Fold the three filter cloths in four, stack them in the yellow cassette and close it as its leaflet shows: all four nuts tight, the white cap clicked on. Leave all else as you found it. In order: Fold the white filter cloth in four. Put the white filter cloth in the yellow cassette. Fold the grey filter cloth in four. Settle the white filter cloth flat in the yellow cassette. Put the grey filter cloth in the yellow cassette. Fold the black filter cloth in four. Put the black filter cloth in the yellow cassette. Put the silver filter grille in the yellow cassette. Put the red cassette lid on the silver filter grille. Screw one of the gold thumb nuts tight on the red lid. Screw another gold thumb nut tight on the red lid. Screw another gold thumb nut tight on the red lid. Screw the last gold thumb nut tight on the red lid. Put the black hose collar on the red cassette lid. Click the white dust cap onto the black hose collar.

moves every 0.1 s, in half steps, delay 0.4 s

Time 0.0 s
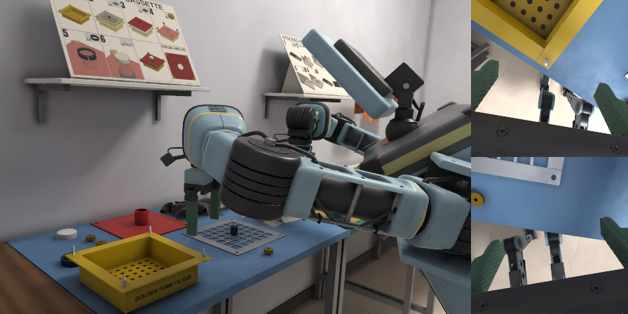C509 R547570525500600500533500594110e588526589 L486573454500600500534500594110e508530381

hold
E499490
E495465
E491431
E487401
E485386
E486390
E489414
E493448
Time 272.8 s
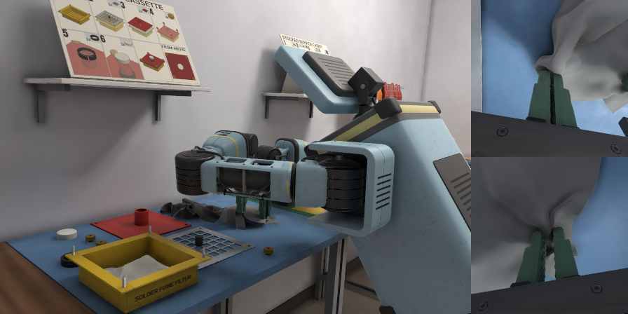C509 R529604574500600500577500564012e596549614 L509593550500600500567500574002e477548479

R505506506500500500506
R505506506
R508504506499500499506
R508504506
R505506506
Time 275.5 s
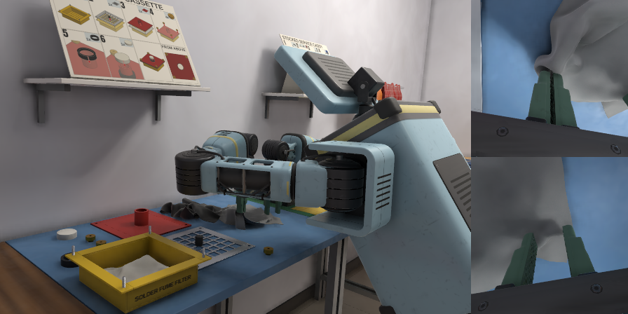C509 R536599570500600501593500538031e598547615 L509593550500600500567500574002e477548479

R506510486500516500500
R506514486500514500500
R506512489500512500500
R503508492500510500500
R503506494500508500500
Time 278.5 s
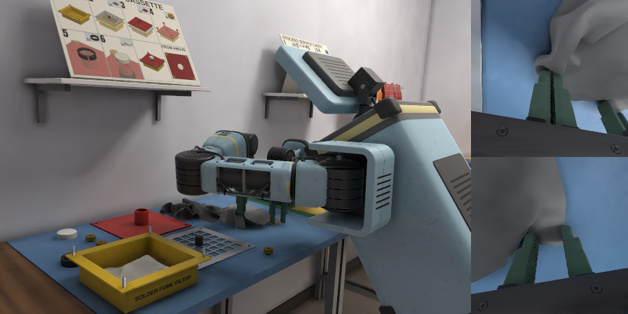C509 R539604561500600500595500532028e596550614 L508593550500600500567500574002e477548479

R500506500
R500506500
R500506500
R500506500500500500497
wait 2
R500506500499500499496
R500506500499500499490
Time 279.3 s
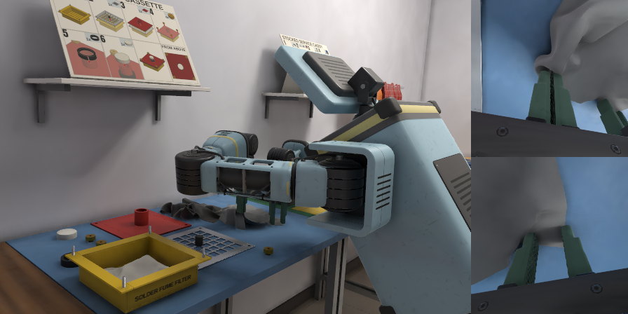C509 R539604561500600500595500532028e596551614 L509593550500600500567500574002e477548479

R503506500500500500503
R503506500
hold
hold
hold
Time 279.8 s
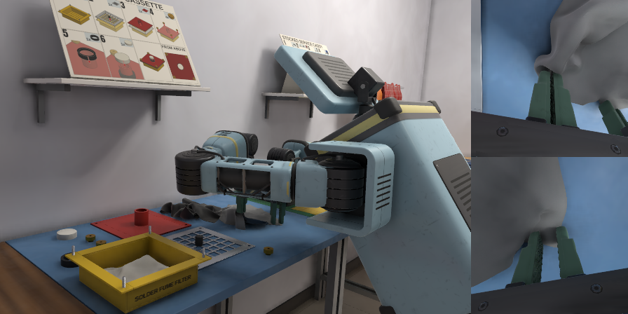C509 R539604561499600500595501533021e596551614 L508593550500600500567500574002e477548479

R500506500500500497497
hold
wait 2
R501506501499500499497
hold
R501504501499500499497
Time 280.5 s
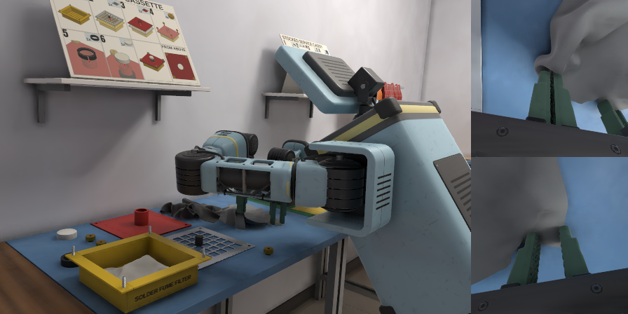C509 R539604561499600500595501533024e596551614 L509593550500600500567500574002e477548479

R501506501
hold
R501506501501502499500
R501506501501502499497
R501506501500500497509
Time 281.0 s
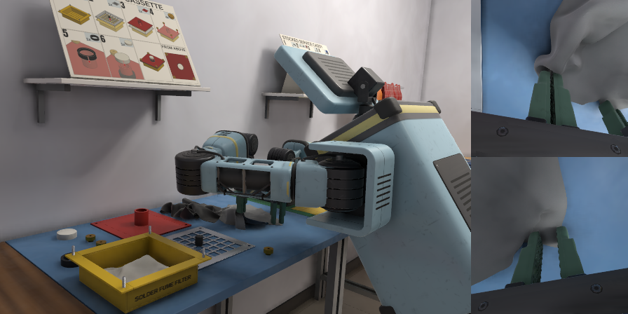C509 R539604561499600499594501533018e596551614 L509593550500600500567500574002e477548479

R503506500500500497497
hold
hold
hold
R501506501499500499497
hold
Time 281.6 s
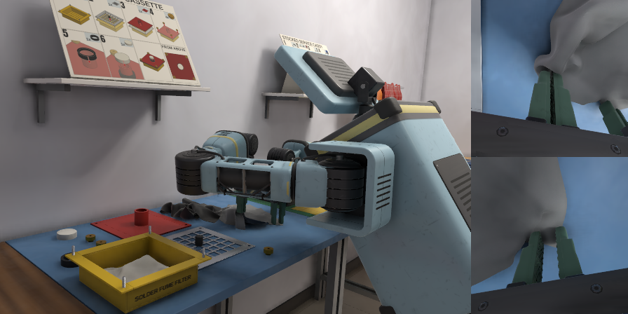C509 R539604561499600500595501532013e596551614 L509593550500600500567500574002e477548479

hold
hold
R503506500501500499497
hold
R503506500499500499504
R503506500499500499500
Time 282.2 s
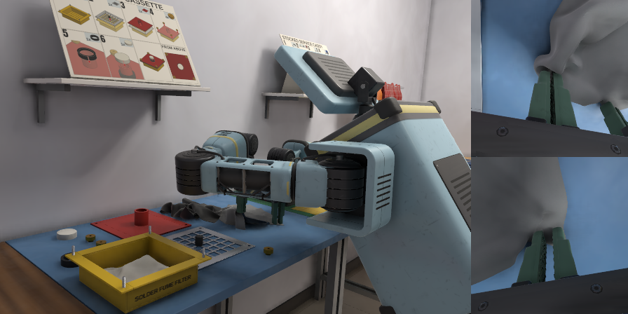C509 R539604561499600499595501532010e596551614 L509593550500600500567500574002e477548479

R500506500499500499497
hold
hold
R503506500501500499507
hold
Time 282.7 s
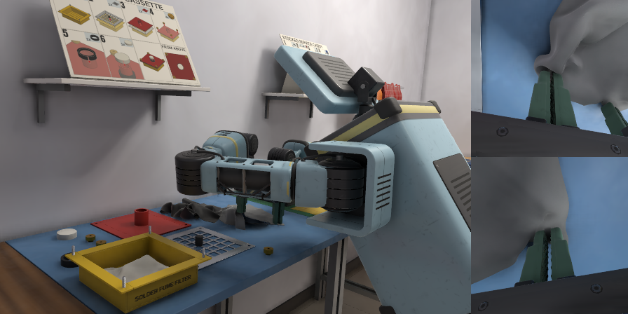C509 R539604561499600500595501532006e596551614 L509593550500600500567500574002e477548479

hold
R501506501499500499495
hold
hold
hold
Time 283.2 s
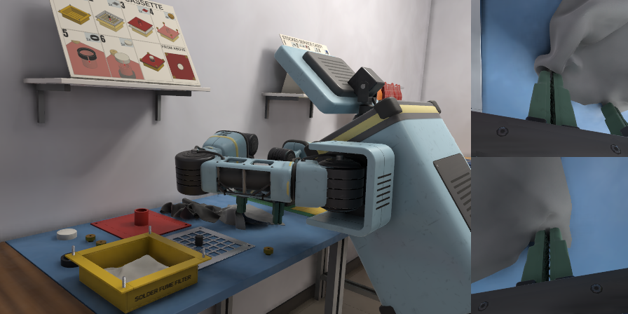C509 R539604561499600500595501532004e596551614 L509593550500600500567500574002e477548479

R503506500
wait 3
R506506503500498497500
R508506503500496497500 L500500500500500503500
R510506505500496497500
R511506506500496497500 L501498499497500503500
R514506506500494497500 L501498499496500504500
R514506506500492497500 L503500500496500504500
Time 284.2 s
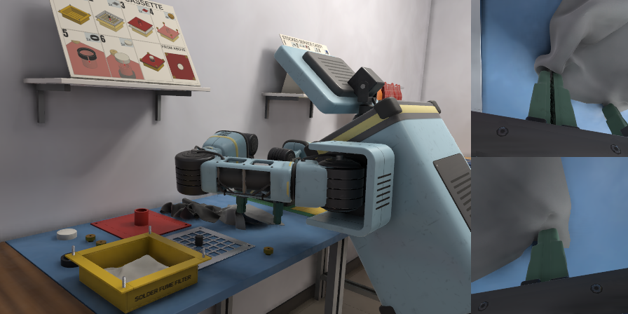C509 R539604562499600500594501534000e596551614 L509593550500600500567500574002e477548479

R514506506500492497500 L503500500497500503500
R511506506500492497500 L503500500497500503500
R511506506500494500500 L503500500497500503500
R511506509500494500500 L503502500496500504500
R511506509500492497500 L503502500496500504500
